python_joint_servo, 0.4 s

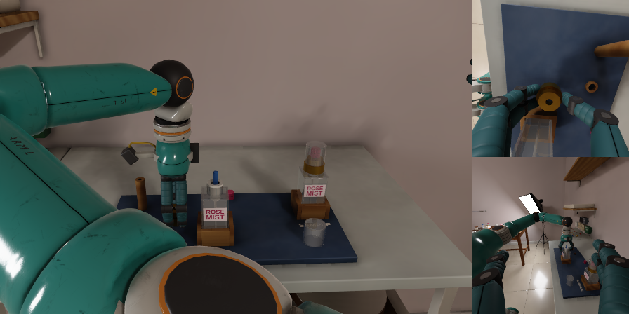R joints 79 38 13 106 117 -86 66, 456 -84 322, -14 99 -7, 99 14 2, 126, tips 0 -75 146, 12 74 147, -12 74 147. L joints 118 94 -85 102 -77 85 47, 508 375 53, 0 1 -100, 97 23 0, 30, tips 0 24 145, 12 -23 146, -12 -23 146. Torso joints 331. Base. Camera -45 196 430, 90 12 -42, 14 -99 2
right.servo_j([1.383, 0.666, 0.226, 1.852, 2.046, -1.493, 1.151])
right.gripper.move(0.126)
right.move_thumb(0.000, -0.075, 0.146)
right.move_index(0.012, 0.074, 0.147)
right.move_middle(-0.012, 0.074, 0.147)
left.servo_j([2.064, 1.644, -1.488, 1.779, -1.352, 1.491, 0.821])
left.gripper.move(0.030)
left.move_thumb(0.000, 0.024, 0.145)
left.move_index(0.012, -0.023, 0.146)
left.move_middle(-0.012, -0.023, 0.146)
torso.move(0.331)
base.move(0.000, 0.000, 0.000)

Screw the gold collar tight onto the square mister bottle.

right.servo_j([1.381, 0.665, 0.226, 1.852, 2.046, -1.494, 1.149])
left.servo_j([2.213, 1.636, -1.476, 1.715, -1.287, 1.649, 1.412])
left.gripper.move(0.015)
left.move_thumb(0.000, 0.008, 0.139)
left.move_index(0.012, -0.011, 0.142)
left.move_middle(-0.012, -0.010, 0.142)
